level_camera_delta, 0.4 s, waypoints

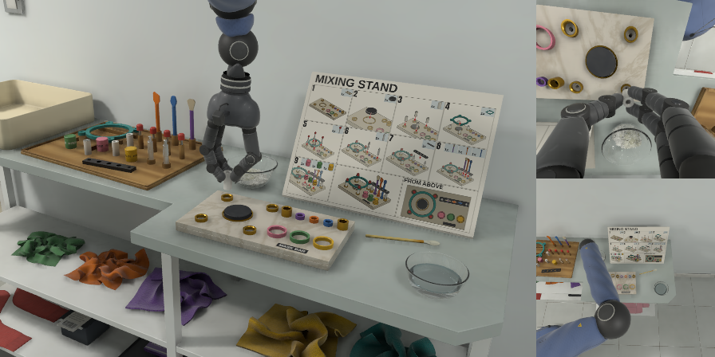R -68 429 1027, -6 100 3, -91 -7 40, 4, tips 0 -14 176, 15 13 177, -15 12 178. Base. Camera 518, 1 40 92, 100 -3 0

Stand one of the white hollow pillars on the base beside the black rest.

R500514500500500500496t500508497i500495498m500493497 B500500500
